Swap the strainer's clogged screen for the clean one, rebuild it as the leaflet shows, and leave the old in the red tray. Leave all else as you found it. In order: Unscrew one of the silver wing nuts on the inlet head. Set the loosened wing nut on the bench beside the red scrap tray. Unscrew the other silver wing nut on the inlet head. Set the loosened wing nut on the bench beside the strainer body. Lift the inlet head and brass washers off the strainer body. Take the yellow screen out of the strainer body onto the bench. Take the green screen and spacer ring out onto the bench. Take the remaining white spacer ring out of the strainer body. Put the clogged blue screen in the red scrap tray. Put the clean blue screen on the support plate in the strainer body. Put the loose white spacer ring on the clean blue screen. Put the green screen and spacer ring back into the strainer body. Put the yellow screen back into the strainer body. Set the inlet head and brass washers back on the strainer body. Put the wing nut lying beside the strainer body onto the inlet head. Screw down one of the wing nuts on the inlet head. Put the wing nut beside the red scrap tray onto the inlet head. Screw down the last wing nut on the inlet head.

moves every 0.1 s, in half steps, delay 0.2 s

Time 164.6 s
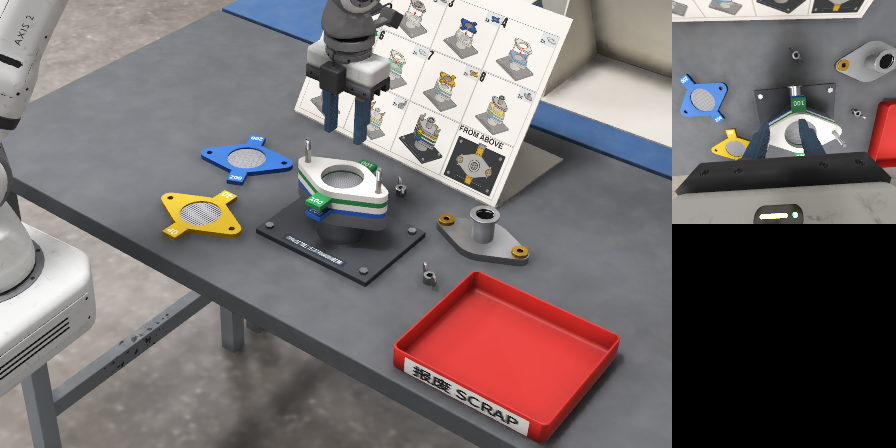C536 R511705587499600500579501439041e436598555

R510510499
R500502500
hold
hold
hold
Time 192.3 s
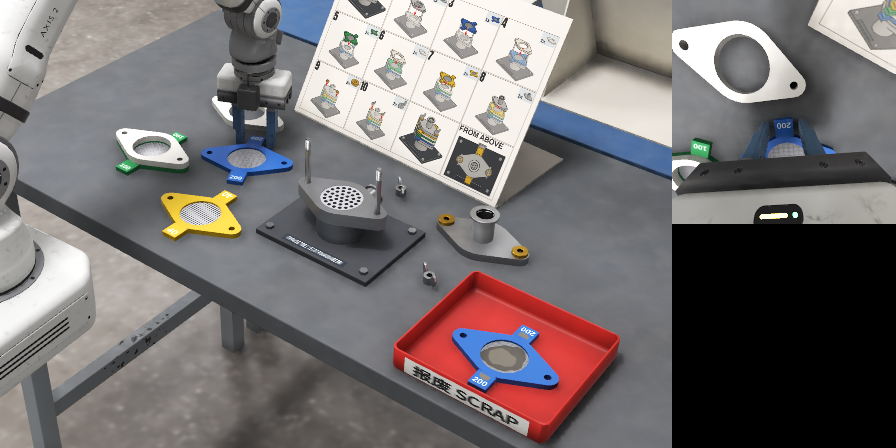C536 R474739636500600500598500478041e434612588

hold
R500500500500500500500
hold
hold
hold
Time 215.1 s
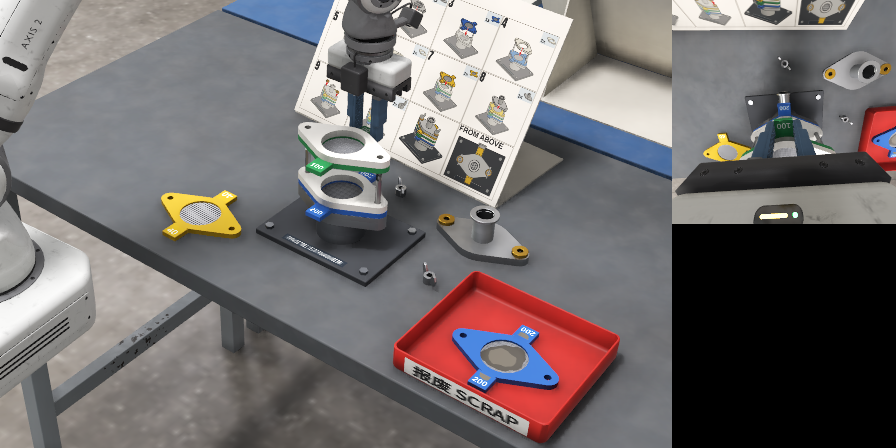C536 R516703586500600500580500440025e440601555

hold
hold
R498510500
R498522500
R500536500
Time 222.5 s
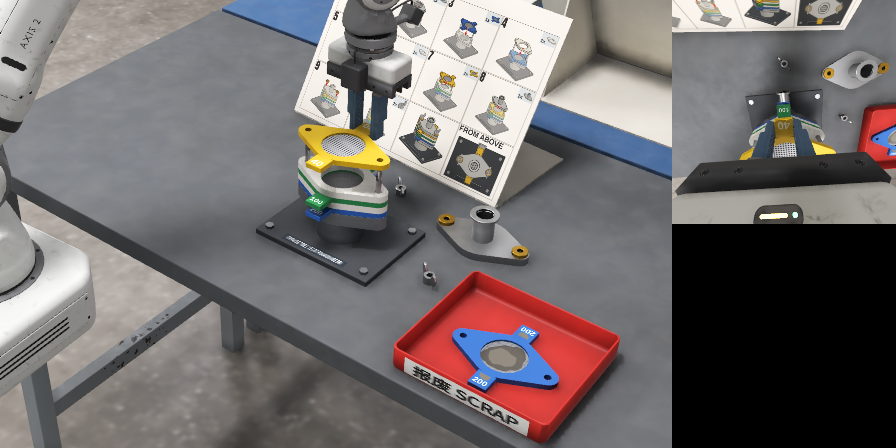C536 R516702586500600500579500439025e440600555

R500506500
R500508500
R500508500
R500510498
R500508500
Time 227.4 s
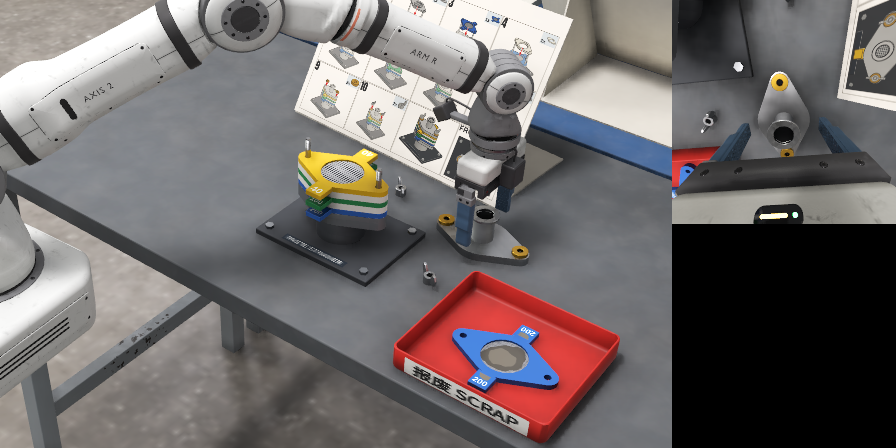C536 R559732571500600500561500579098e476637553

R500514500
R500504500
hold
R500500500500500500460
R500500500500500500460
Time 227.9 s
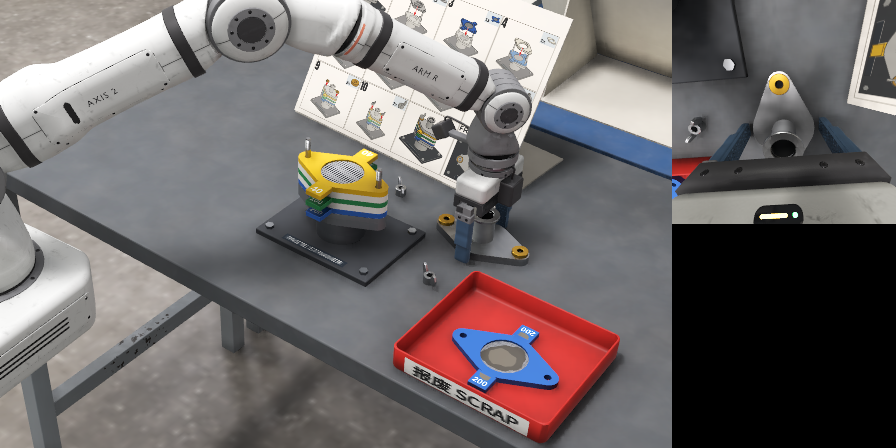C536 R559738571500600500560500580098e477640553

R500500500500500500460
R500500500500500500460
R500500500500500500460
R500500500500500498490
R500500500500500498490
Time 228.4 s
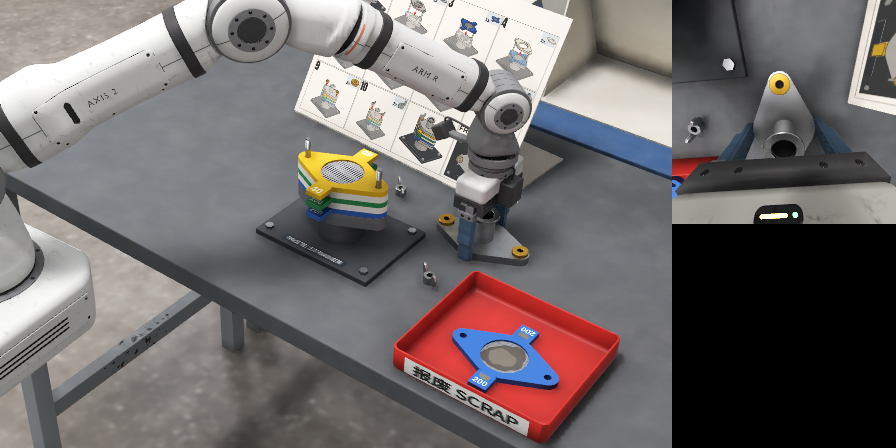C536 R559739571500600500560500580084e477640553

R500500500500500500490
hold
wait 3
R500494500
R498484500
R492462502
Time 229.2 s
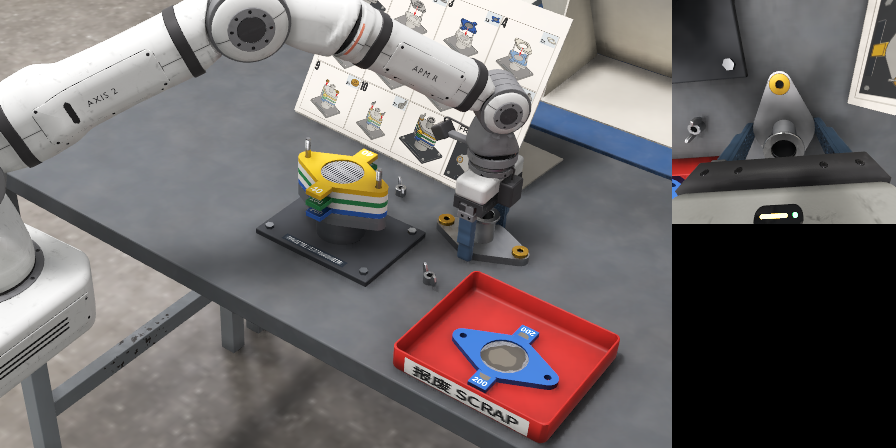C536 R559739571500600500560500580083e477640553

R480436501
R460414504
R442400505
R432394507
R428396504
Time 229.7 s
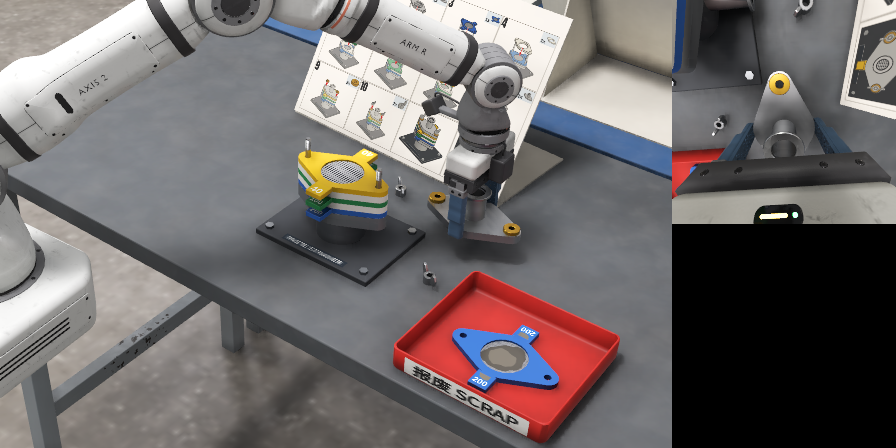C536 R552724572500600500560500580083e469627553

R428400504
R428404504
R418422506
R406448507
R393476509
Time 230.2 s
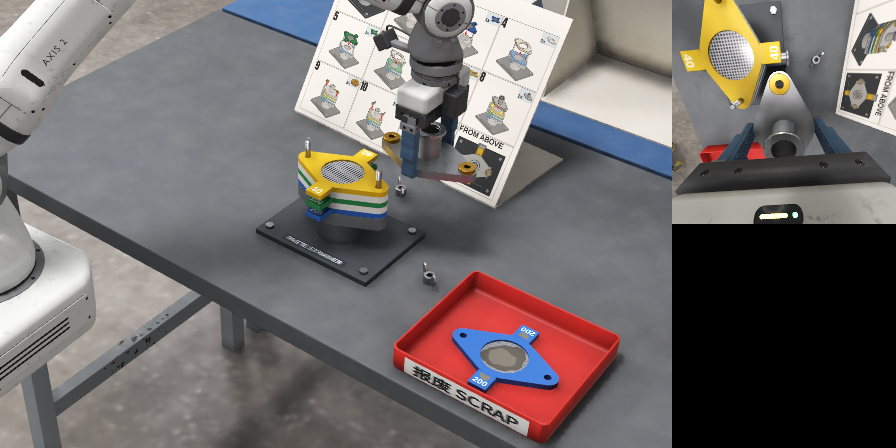C536 R536702573500600500560500580083e454610551

R391492509
R408506507
R434510505
R466508502
hold
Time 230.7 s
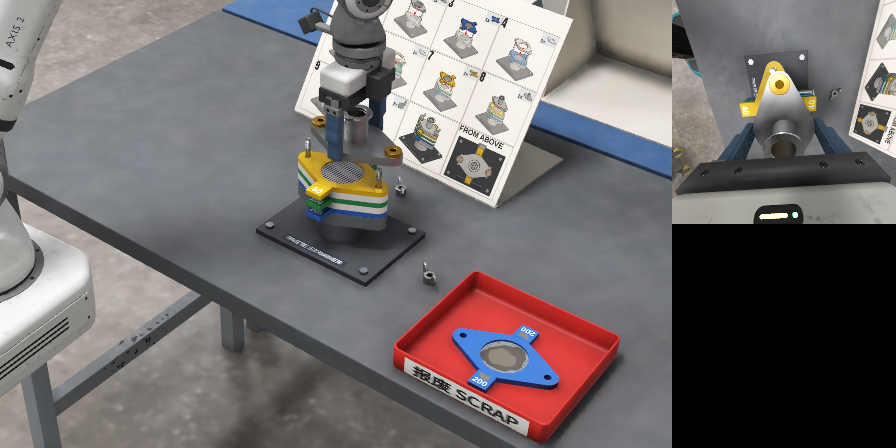C536 R511700575500600500560500580083e435596549

hold
hold
R500498500
R498502500
R498504500
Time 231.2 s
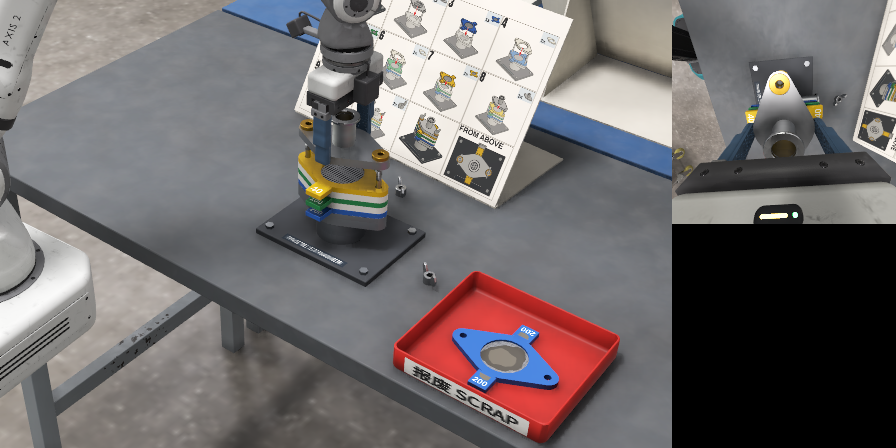C536 R508701575500600500560500580083e432595549

R498504498
R500504498
R500504498
R500500500
hold
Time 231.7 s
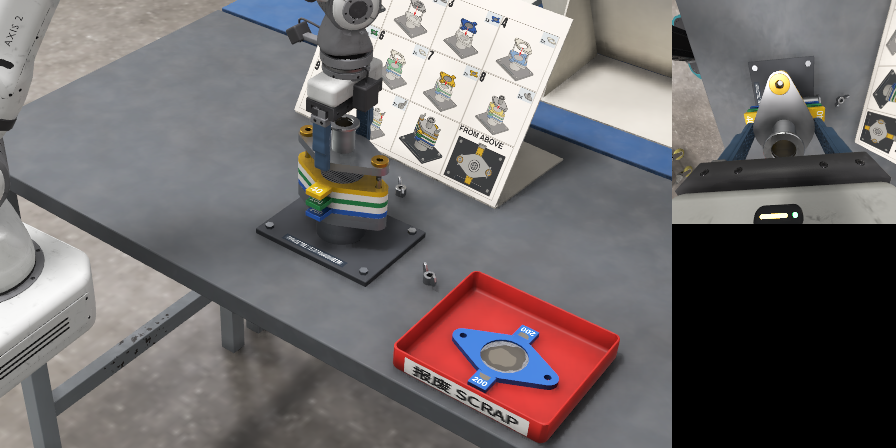C536 R508704575500600500560500580083e433596549

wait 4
R498492500
hold
hold
hold
R500504498
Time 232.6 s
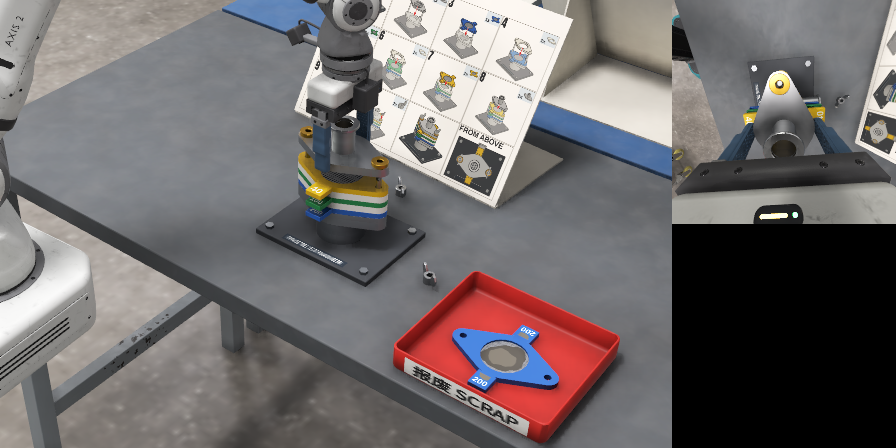C536 R508704575500600500560500580083e434596550

R498512498
R498520498
R500518500
R500514500
R498508500
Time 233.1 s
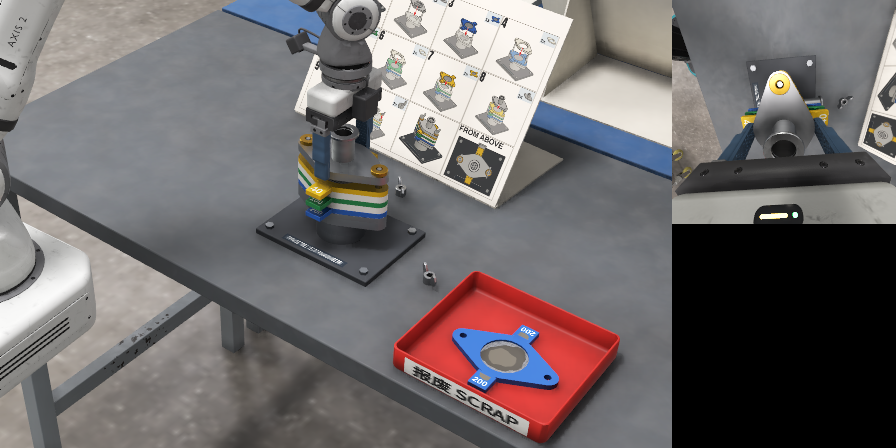C536 R508709575500600500560500580083e436597550

hold
R498502500500500500514
R500498500500500500513
hold
hold
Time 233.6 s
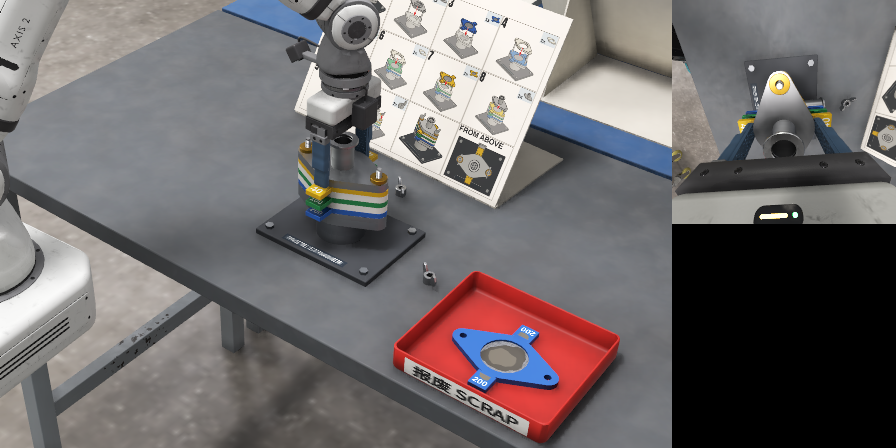C536 R508711575500600500560500580083e436597551

hold
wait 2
R500488500
R500470500500500500460
R500442500500504500460
R504426504500510500460
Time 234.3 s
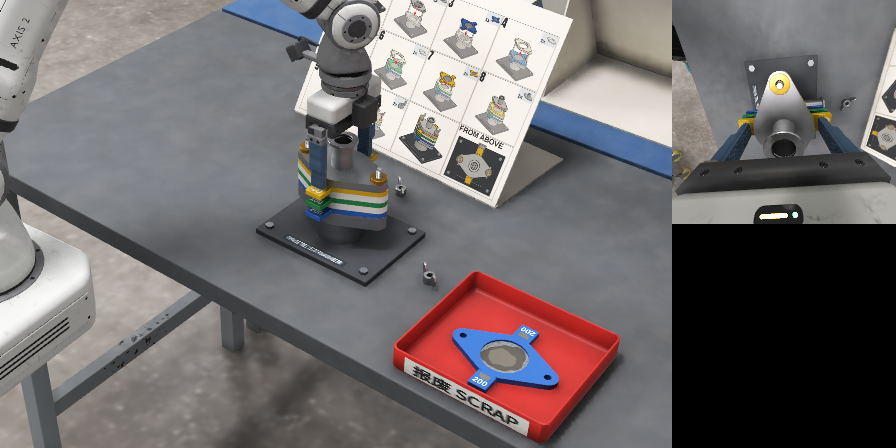C536 R508710575500600500560500580096e436597550

R525432529500522500460
R547454556500534500460
R566480575500540500464
R570500580500542500500
R564528575500542500500
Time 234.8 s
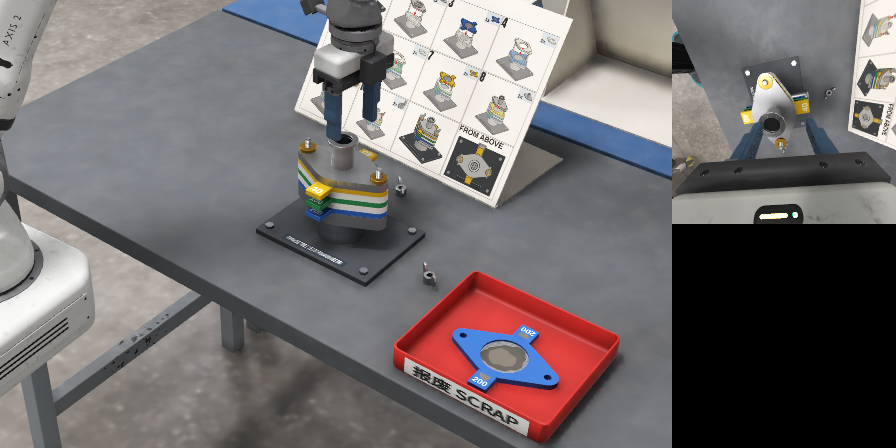C536 R513695580500600500571500570058e434596551

R557554567500542500500
R545580552500542500500
R534594538502542498500
R521604521502540498500
R511604513502538498500
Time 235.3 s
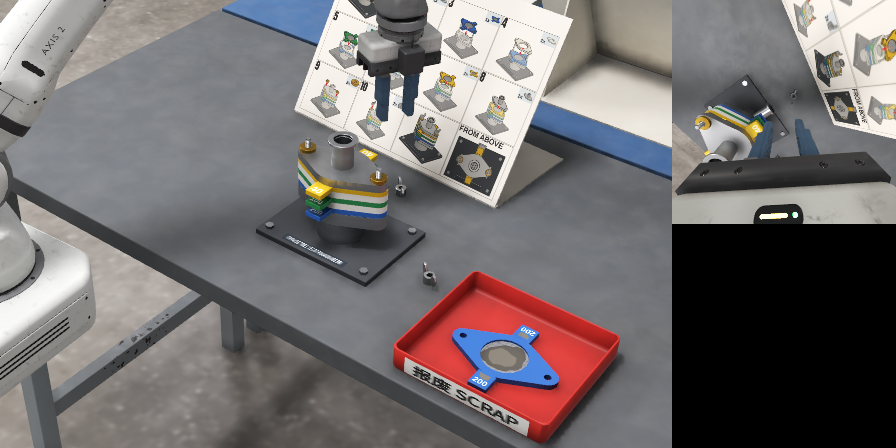C536 R528704599499600499592501539031e450610563

R504590506500532500500
R502566502500522500500
R500536500500512498500
hold
hold
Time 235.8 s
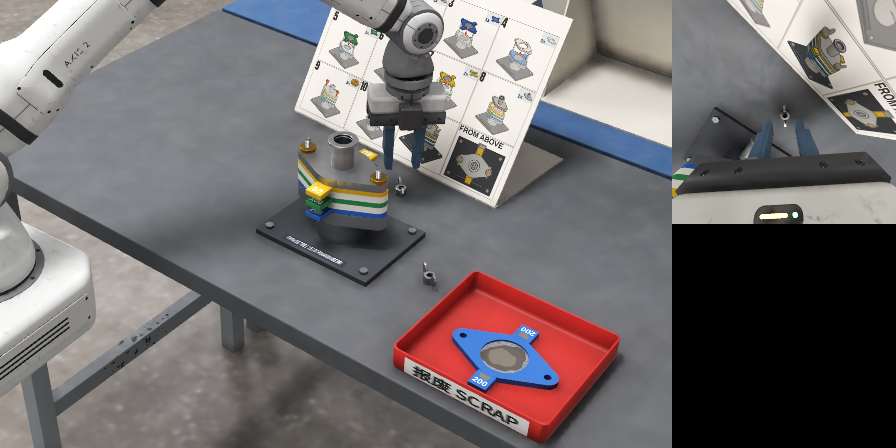C536 R531727602499600500600501510031e459621568

hold
R500516500
R500532500500498500500
R500542500
R502540500500498500500
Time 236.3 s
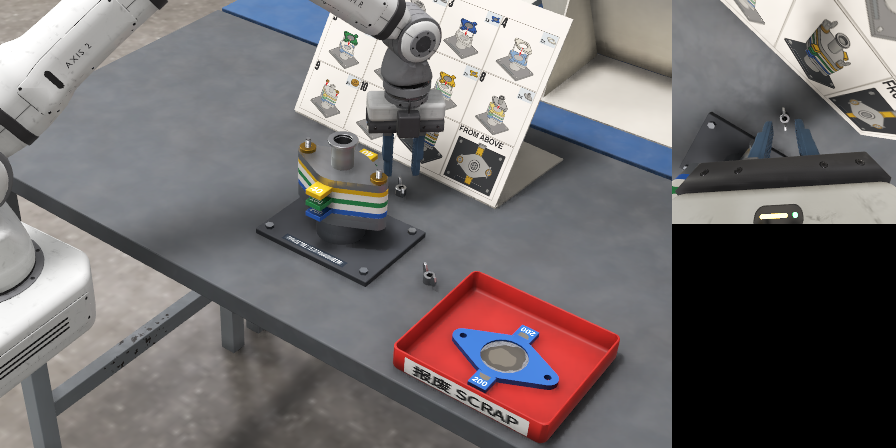C536 R531730602501600500600499508031e460622568

R500528500500498500500
R500516500
hold
hold
R500500500500500500469
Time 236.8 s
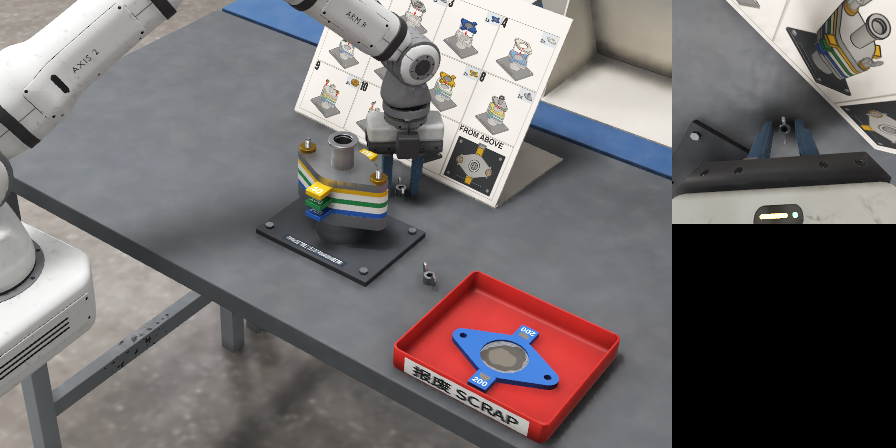C536 R531738602500600500600500509031e463626569

hold
hold
hold
hold
hold
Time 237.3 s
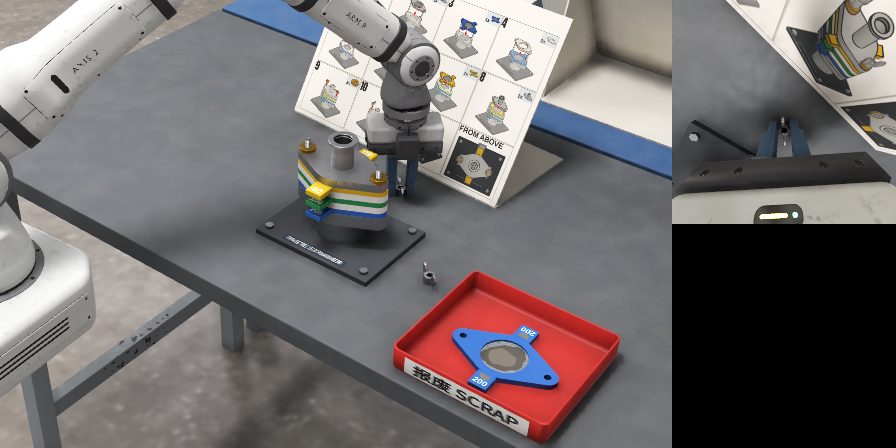C536 R531739602500600500600500509016e463626569

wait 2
R500492498
R500484498
R494462496500502500500
R486440493500506500500
R471414487500512500500
R459400480500516500500
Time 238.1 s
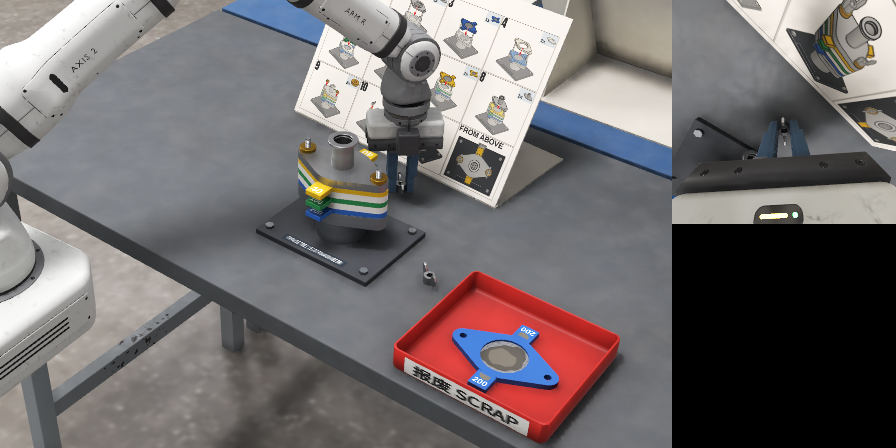C536 R531735602500600500600500509016e462624569

R453394478500518500500
R449396475500518502500
R435410469500516502500
R420428460500516502500
R406448453500518502500
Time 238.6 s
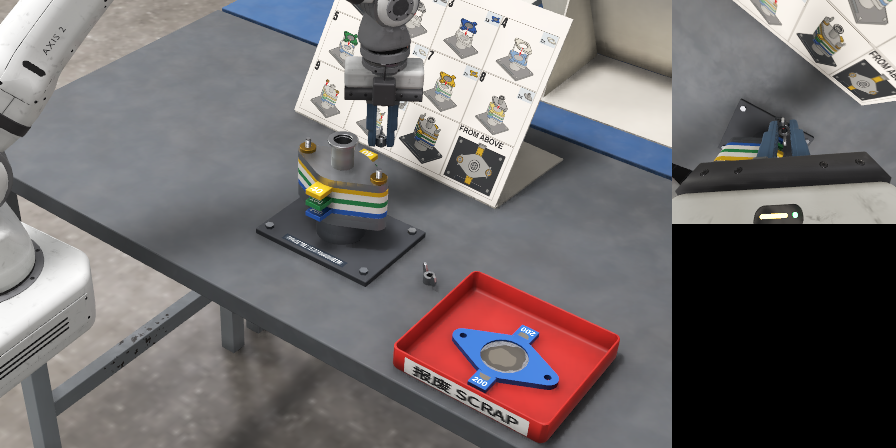C536 R520708596501600500600499494016e443604560

R404466453500518502500
R420494462498514502500
R441516471498510502500
R471520485
R490508496500502500500
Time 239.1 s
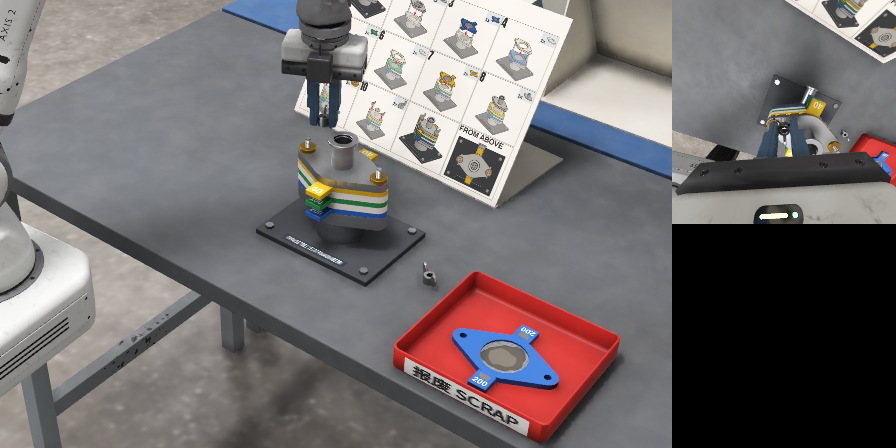C536 R499699586501600500598500481016e427593552

R498500500
hold
hold
hold
R502500500
hold
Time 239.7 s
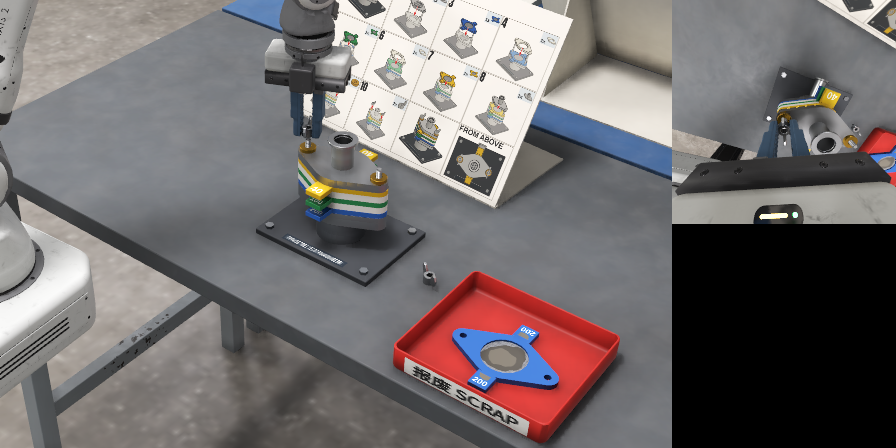C536 R496702584500600500598500479016e425592551

hold
hold
R500504500
R500508500
R500510500
R500508500
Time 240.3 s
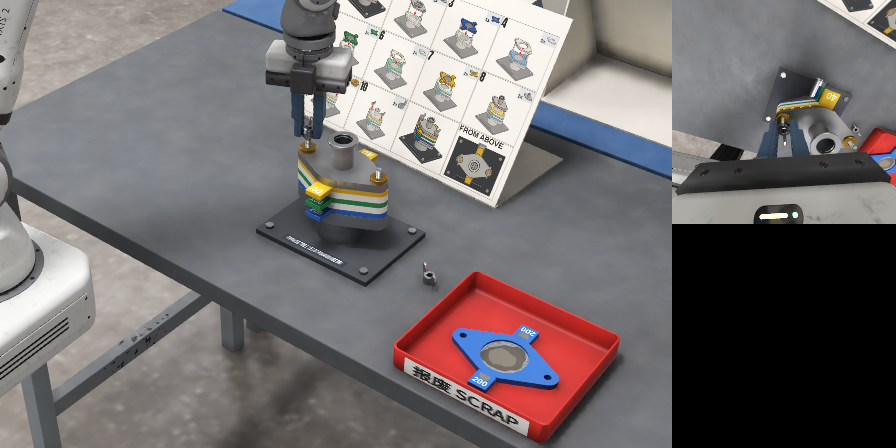C536 R496702584500600500598500479016e425592551

R500508500
R500508500
R500508500
R500506500
R500504500
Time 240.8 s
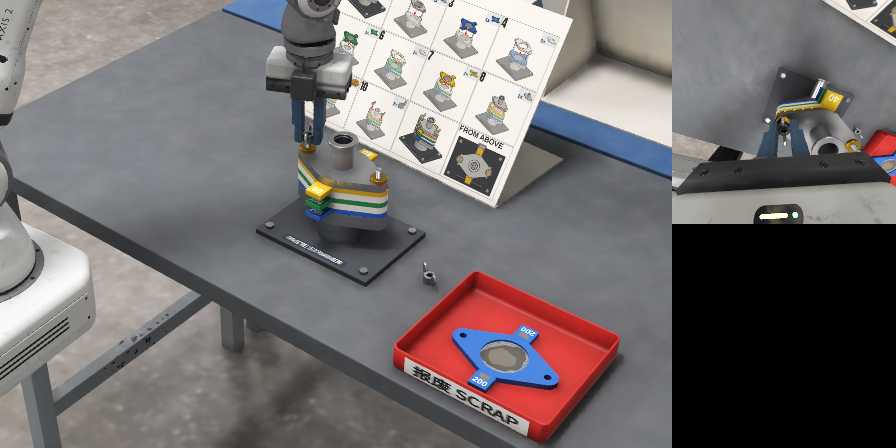C536 R496705584500600500598500479016e426593552

hold
hold
R500502500500514500500
R500502500500528500500
R500502500500536500500
R500502500500538500500
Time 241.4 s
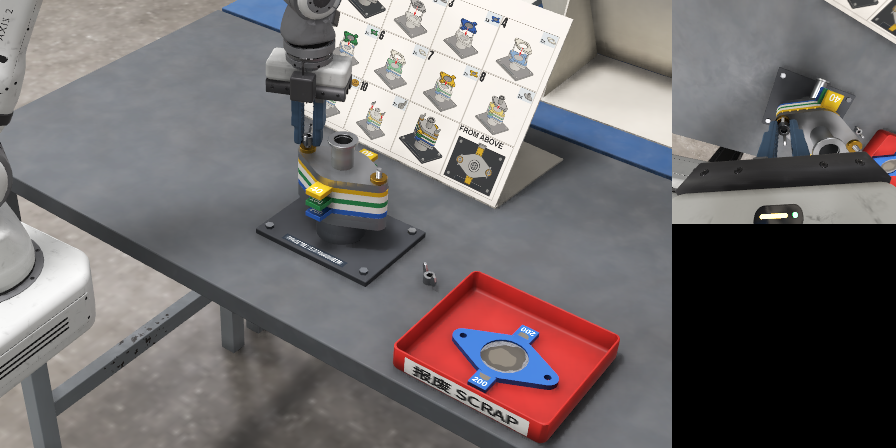C536 R496705584500600500597500476016e427593552

R500502500500538500500
R500502498500536500500
R500502500500536500500
R500502500500538500500
R500502500500538500500
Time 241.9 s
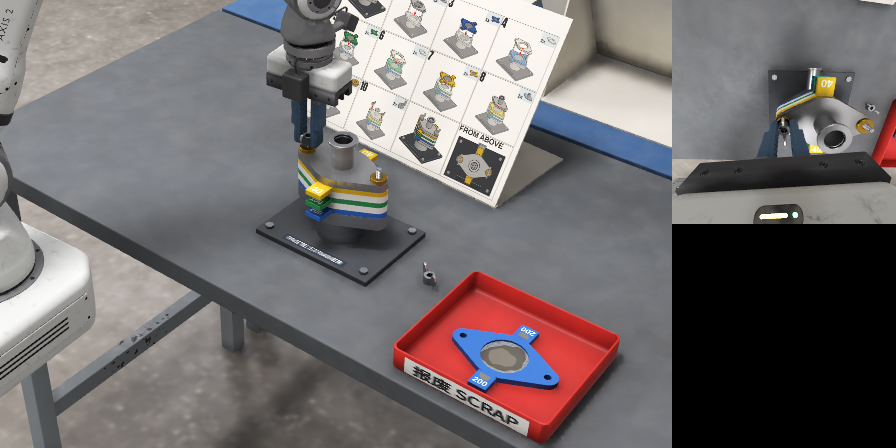C536 R496705584500600500584500446016e427593552

R500502500500538500500
R500502500500536500500
R500502500500534500500
R500502500500522500500
R500502500500510500526
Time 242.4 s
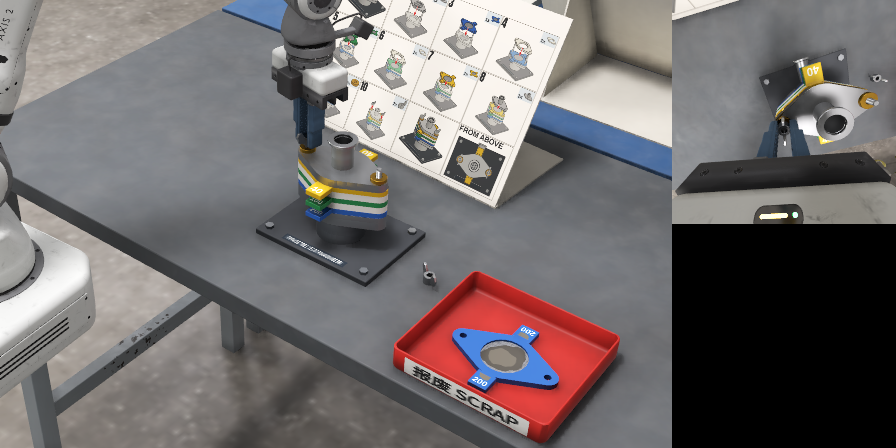C536 R496705584500600500563500422016e427593552

hold
hold
hold
hold
hold
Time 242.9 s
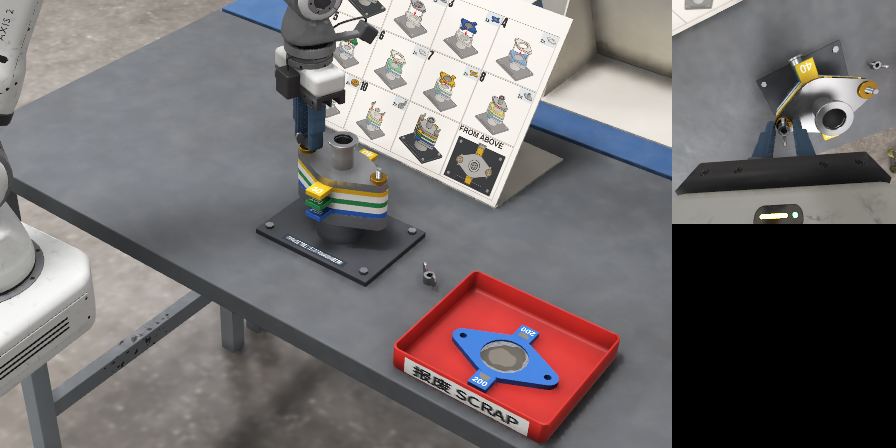C536 R496705584500600500554500416029e427593552

R498500500
R486498499
R474496501
R462496506
R457498514
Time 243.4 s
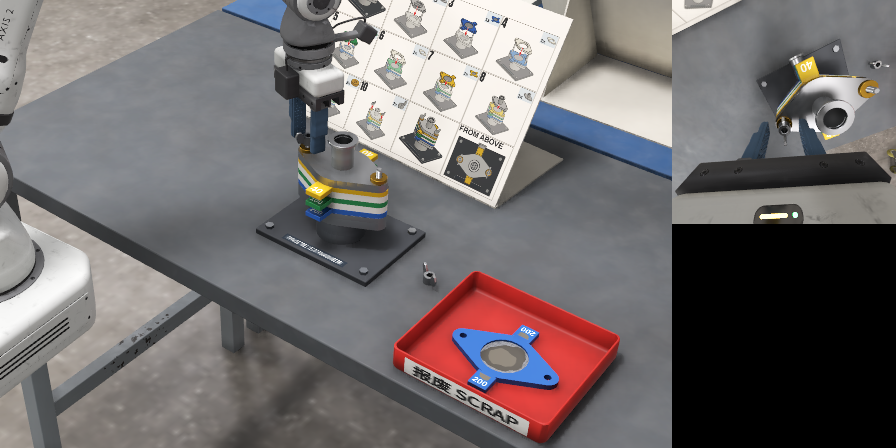C536 R495705584500600500554500416042e426593552

R469500528
R486500539
R514500545
R532500538
R547502520
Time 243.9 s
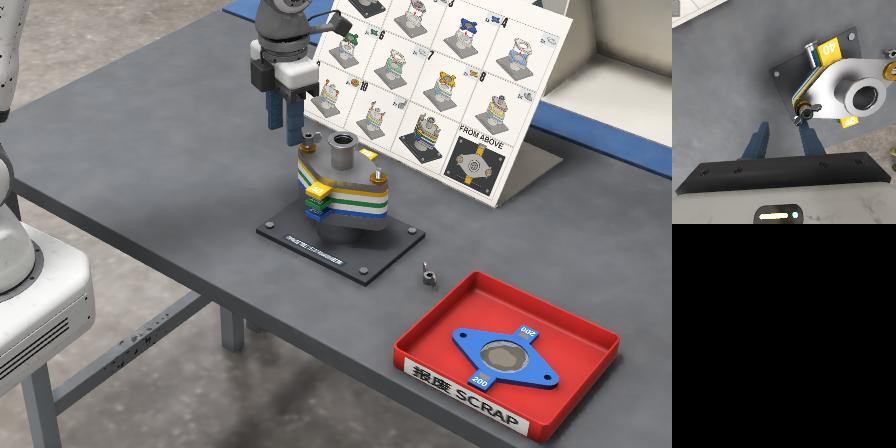C536 R487705589500600500554500416042e422591553

R550502501
R537500478
R518498461
R492498456
R470500458
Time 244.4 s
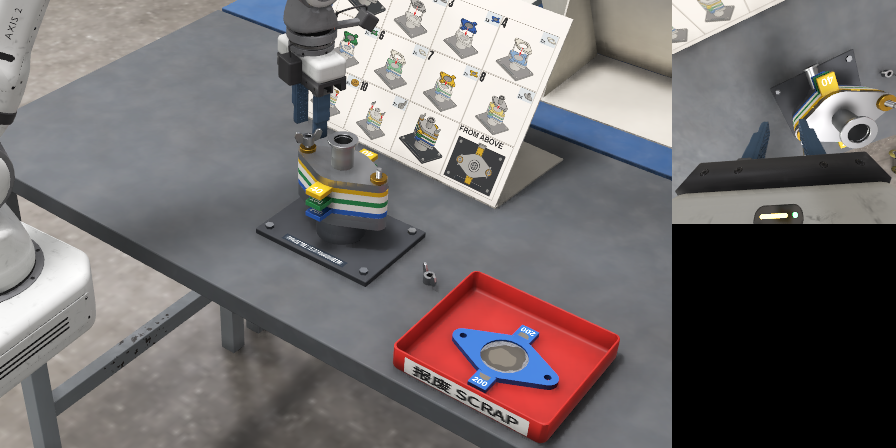C536 R497705593499600500554500416041e429595556

R455500476
R450500493
R459500518
R476500535
R502500544
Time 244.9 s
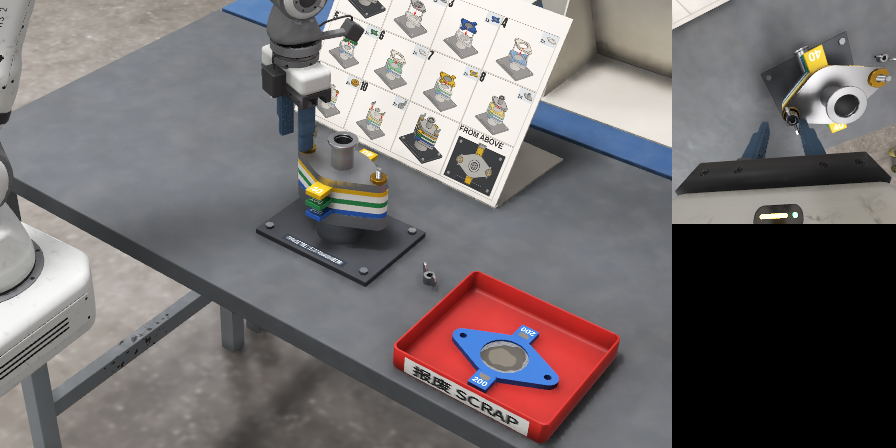C536 R490705585500600500554500416042e423591551

R524500543
R543502528
R552502511
R543500486
R528500467
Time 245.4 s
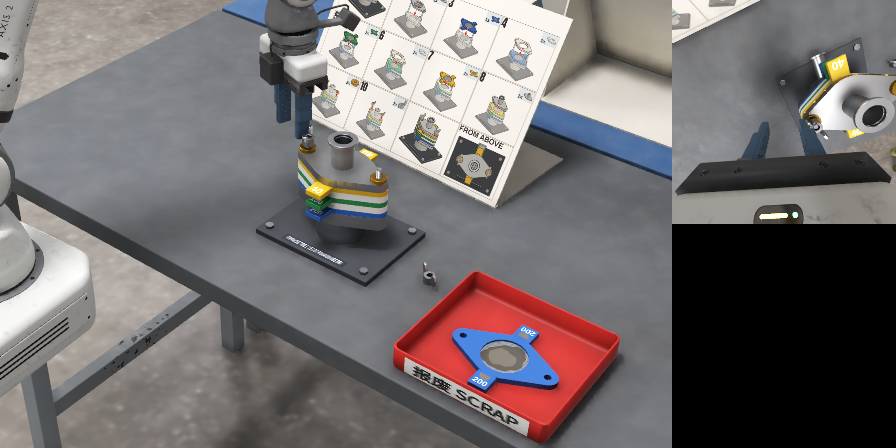C536 R491705594500600500554500416042e426593556

R502500458
R480500455
R460500468
R449500483
R454500508
